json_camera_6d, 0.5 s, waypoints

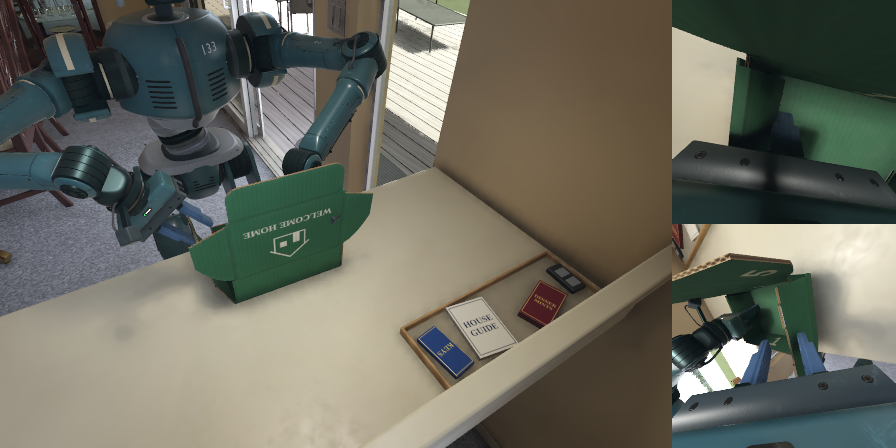R -255 10 725, 54 41 74, -71 69 14, 38. L -50 58 883, 7 82 57, -89 32 -34, 0. Base. Camera 646, 3 -75 -66
{"right": {"position": [-0.255, 0.010, 0.725], "rotation": [0.452, 0.598, -0.662, -0.711, 0.689, 0.137], "gripper": 0.038}, "left": {"position": [-0.050, 0.058, 0.883], "rotation": [0.454, 0.486, -0.747, -0.888, 0.315, -0.335], "gripper": 0.000}, "base": [0.000, 0.000, 0.000]}

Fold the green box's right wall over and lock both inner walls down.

{"right": {"position": [-0.180, -0.001, 0.762], "rotation": [0.454, 0.600, -0.659, -0.784, 0.620, 0.024], "gripper": 0.038}, "left": {"position": [-0.045, 0.070, 0.899], "rotation": [0.456, 0.496, -0.739, -0.887, 0.327, -0.327], "gripper": 0.000}, "base": [0.000, 0.000, 0.000]}
